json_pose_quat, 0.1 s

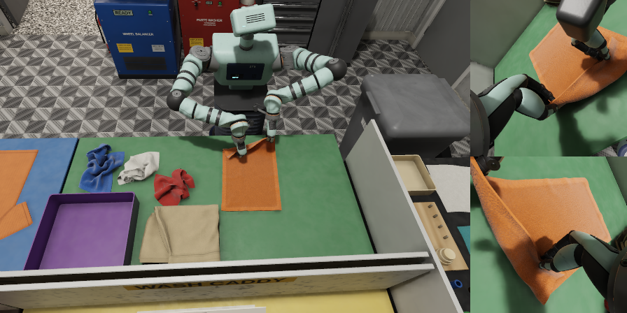R 506 -44 839, -42 -14 -89, 85 29 -45, 0, tips 12 33 105, 16 42 105, 4 41 106. L 468 94 896, -21 -2 -98, -97 -9 21, 0, tips 13 -33 103, 18 -45 104, 4 -46 104. Base. Camera 1321 -165 1953, -58 7 -81, 6 100 5
{"right": {"position": [0.506, -0.044, 0.839], "rotation": [0.134, -0.567, -0.791, 0.187], "gripper": 0.000, "thumb": [0.012, 0.033, 0.105], "index": [0.016, 0.042, 0.105], "middle": [0.004, 0.041, 0.106]}, "left": {"position": [0.468, 0.094, 0.896], "rotation": [0.079, 0.734, -0.670, -0.072], "gripper": 0.000, "thumb": [0.013, -0.033, 0.103], "index": [0.018, -0.045, 0.104], "middle": [0.004, -0.046, 0.104]}, "base": [0.000, 0.000, 0.000]}

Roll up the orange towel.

{"right": {"position": [0.503, -0.048, 0.850], "rotation": [0.130, -0.585, -0.782, 0.172], "thumb": [0.015, 0.051, 0.098], "index": [0.016, 0.031, 0.101], "middle": [0.004, 0.035, 0.103]}, "left": {"thumb": [0.014, -0.038, 0.101], "index": [0.017, -0.041, 0.102], "middle": [0.004, -0.045, 0.103]}}
